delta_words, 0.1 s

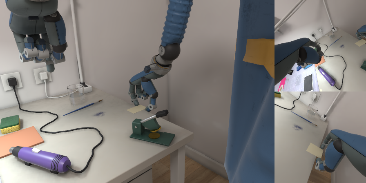R 4 400 911, -1 100 1, -63 -2 78, 33, tips 28 34 184, 29 115 186, 11 70 120, -19 65 107. L -241 134 562, 0 100 0, 62 0 -79, 0, tips 56 -124 151, 50 -176 194, 9 -64 103, -18 -60 95. Camera 399, -2 33 94, 100 5 0

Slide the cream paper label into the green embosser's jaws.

R left 1 tipaway 0 close 1t501502497i501498496m500500501r500500501 L right 0 tipaway 0t500500500i500500500m500501500r500500500
